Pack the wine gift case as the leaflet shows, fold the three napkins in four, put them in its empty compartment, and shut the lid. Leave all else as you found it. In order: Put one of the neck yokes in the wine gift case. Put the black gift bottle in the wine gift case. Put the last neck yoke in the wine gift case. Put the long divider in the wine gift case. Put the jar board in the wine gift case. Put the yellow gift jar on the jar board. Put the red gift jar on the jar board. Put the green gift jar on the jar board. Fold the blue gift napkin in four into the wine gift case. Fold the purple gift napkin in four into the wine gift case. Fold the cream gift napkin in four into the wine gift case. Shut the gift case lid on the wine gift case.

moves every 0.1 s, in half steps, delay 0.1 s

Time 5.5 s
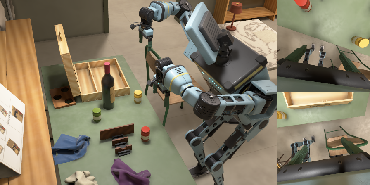C539 R518745673500600501458499591110e577702720 L538765566500600500457501590110e582720503

hold
E510497
E534489
E568477
E600467
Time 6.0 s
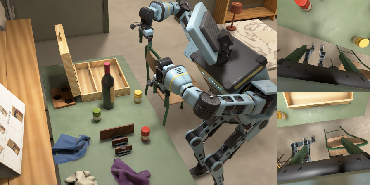C539 R518745674500600501458499591110e577702720 L538765566500600500457501590110e582720503

E620460
E622459
E608464
E578474
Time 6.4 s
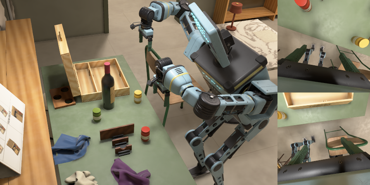C539 R518745673500600501458499591110e577702720 L538765566500600500457500590110e582720503

hold
hold
hold
hold
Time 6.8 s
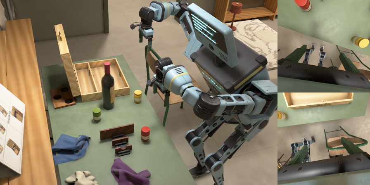C539 R518745673500600501458499591110e577702720 L538765566500600500457500590110e582720503

hold
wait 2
L510498485
L523496466
L533494449
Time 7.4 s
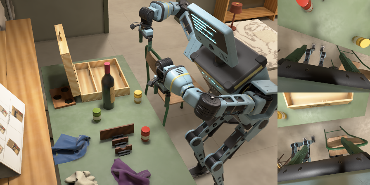C539 R518745674500600501458499591110e577702721 L540764562500600499457501590110e584720499

L540492439
L544490430
L547490429e550498433
L548490428e556496434
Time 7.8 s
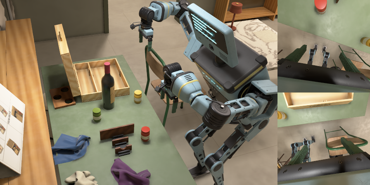C539 R518745673500600501458499591110e577702721 L549762548500600500457500590110e593720485

L548490428e559498437
L548490428
L546490427
L547492425
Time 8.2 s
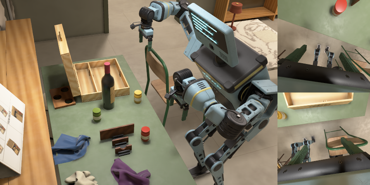C539 R518745673500600501458499591110e577702721 L560760531500600500457500590110e606721472

L548492428
L548492428
L548490428
L548490428500500500500e579504464
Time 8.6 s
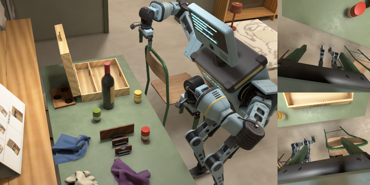C539 R518745673500600501458499591110e577702721 L570758515500600500457500590110e622723461

L548490428
L548490428
L547492429
L546490427
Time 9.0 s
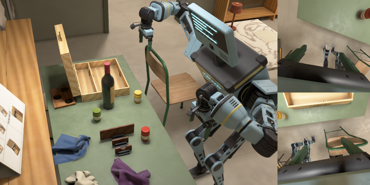C539 R518745673500600501458499591110e577702721 L581756499500600500457500590110e640726455

L546490427
L548490428
L547492429
L541492437
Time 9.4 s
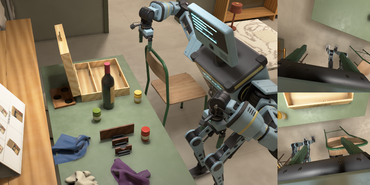C539 R518745673500600501458499591110e577702721 L591754483500600500457499590110e656729453

L534492447
L526494459
L518498471
L510498485
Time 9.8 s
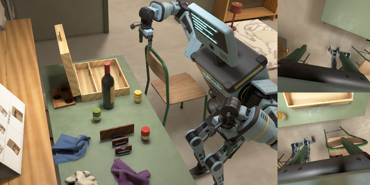C539 R518745673500600501458499591110e577702721 L597753474500600500457500590110e664731453

hold
hold
hold
E493509
E473532
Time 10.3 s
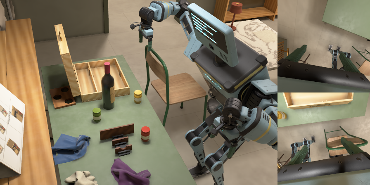C539 R518745673500600501458499591110e577701721 L597752473500600500457500590110e664731453

E447564
E425590
E418599
E429585
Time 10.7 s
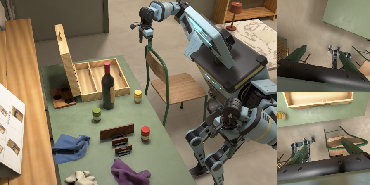C539 R518745673500600501458499591110e577701721 L597752473500600500457500590110e664731453

E454554
hold
hold
hold
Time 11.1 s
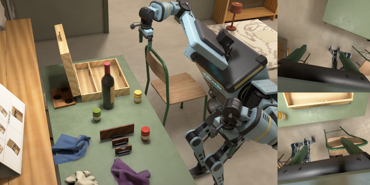C539 R518745673500600501458499591110e577701721 L597752473500600500457500590110e664731453

hold
hold
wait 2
R500490500e498500502 L502490500e498498500
R502474500e496494506 L502474500e496486500
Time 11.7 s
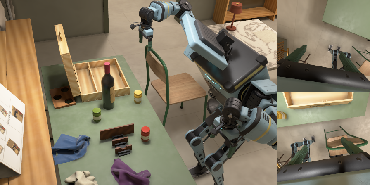C539 R518744673500600501458499591110e577702721 L597751473500600500457500590110e664730453

R502458500e494482506 L500458500e496470502
R500448502500500502500e496470504 L500448500500500502500e496460502
R500450502e496466502 L500450500e498458502
R500456500e496464502 L500456500e500456502
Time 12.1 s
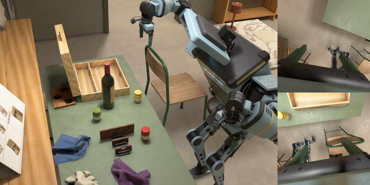C539 R518733674499600501458499591110e576696722 L598741473499600500457499590110e663723454

R500460498e496464502 L500460500e500456502
R498460500e494464502 L500462500e502458502
R498468500500500498500e494468502 L500470500e504458504
Re494484502 L498488500500500498500e504474502
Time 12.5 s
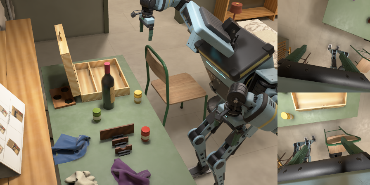C539 R518725674499600501458499591110e575688722 L598733473499600500457500590110e664713454

hold
R500502500
hold
hold
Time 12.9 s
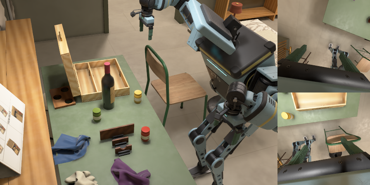C539 R518725673500600501458499591110e575688722 L597733473500600500457500590110e664712454

hold
B505500500
B517500500
B532500500
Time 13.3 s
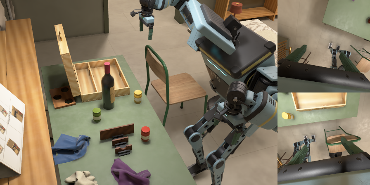C539 R516724673499600501458499591110e572688721 L596732472500600500457500590110e661712453

B545500500
B553500500
B557500500
B557500501
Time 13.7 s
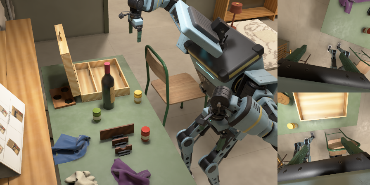C539 R495725663500600501458499591110e552688712 L575733463500600500457500590110e641712444

B552500501
B543500500
B530500500
B514500500
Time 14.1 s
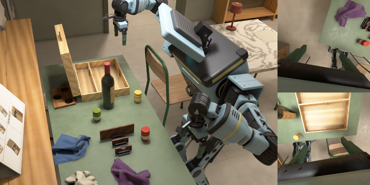C539 R477725654500600501458499591110e534688703 L556733454501600500457500590110e624712436

hold
hold
hold
hold
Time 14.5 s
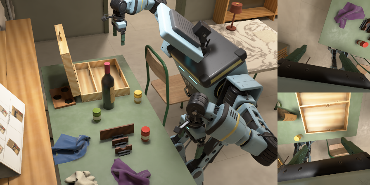C539 R478725654500600501458499591110e534688703 L557732454500600500457500590110e624712435

hold
hold
hold
hold
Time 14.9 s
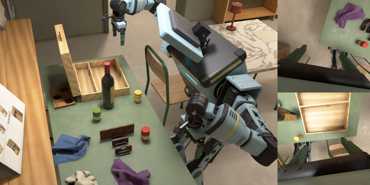C539 R477725654500600501458499591110e534688703 L557732454500600500457500590110e624712435

R500502500
R500506500498502500500
R502512502496506498500
R502520502496508498500
R502526500494510498500e496532510
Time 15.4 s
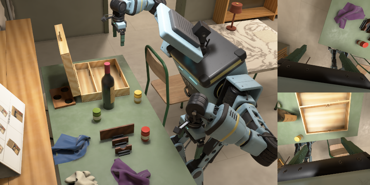C539 R477727654500600499460501592110e534690704 L557732454500600500457500590110e623712435

R504530496492510498500e494542512
R504536492492512496500e492544512
R504540484492512496500e488548510
R504544476490512496500e484554506
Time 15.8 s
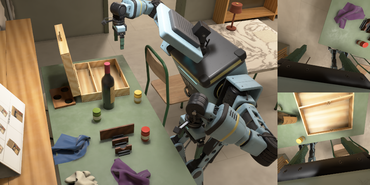C539 R478734653502600493468507595110e532700707 L557732454500600500457500590110e624712435

R502546468490512494500e478558502
R504546458490510494500e470562496
R504544446492508496500e466560492
R507540436492506496500
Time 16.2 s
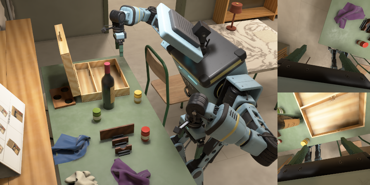C539 R479744645505599485477515596110e526713706 L557732454500600500457500590110e623712435

R509536428494504496500
R511532418494502498500e446552468
R513524416e448528462
R517518410498498500500e442522453
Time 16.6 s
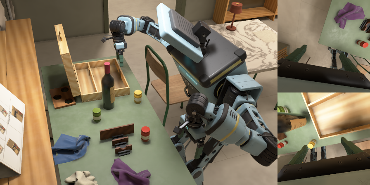C539 R480752629506598481480520596110e515724699 L557732454500600500457500590110e623712435

R521514410500496502500e442518449
R523508414502496506500e442510443
R525502418502494508500e446498444
R527498426504494510500e450490444
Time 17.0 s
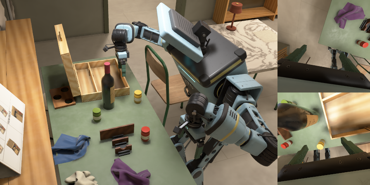C539 R485755609504598483476518595110e502726687 L557733454500600500457500590110e623712435

R527496432504494512500e455482442
R527496440506494512500e459480442
R526496448506496512500e464474444
R524496456506496514500e472466454
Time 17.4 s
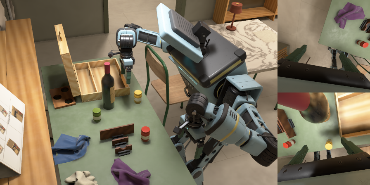C539 R490754595495599487471511595110e492722674 L557732454500600500457500590110e623712435

R520496464506496514500e476468454
R516496470506498512500e480470458
R514498478504498510500e488472466
R512496484504498510500e490476476
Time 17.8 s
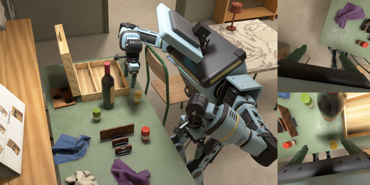C539 R495753587486599491468504595110e488715665 L557732454500600500457500590110e624712435

R510498488504498508500e492480478
R506498492e496484488
R502498496500500502500e500490494
Re500500498
